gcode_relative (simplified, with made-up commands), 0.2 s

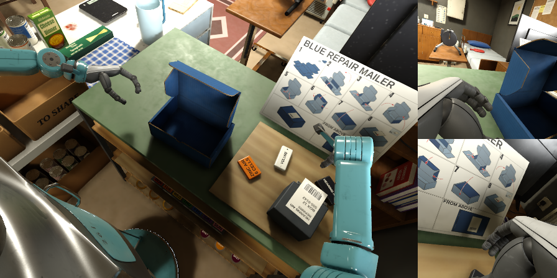R 661 -375 120, 6 8 -100, 82 -57 0, 48, tips 15 15 125, 21 78 125, 4 78 126. L 464 257 121, 0 -82 -57, -100 0 0, 47, tips 15 -16 124, 21 -78 125, 4 -78 125. Base. Camera 179 -198 720, 45 23 -86, 58 -81 9

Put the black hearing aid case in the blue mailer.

T1 G91 G1 X-7.4 Y-14.3 Z-0.1 A-4.3 B2.8 C0.7 S55.1
T1 M100 (thumb) -0.1 -3.0 0.0
T1 M100 (index) 0.0 3.1 0.0
T1 M100 (middle) 0.0 3.0 0.0
T2 G91 G1 X0.0 Y0.0 Z0.0 A0.0 B0.0 C0.0 S47.2
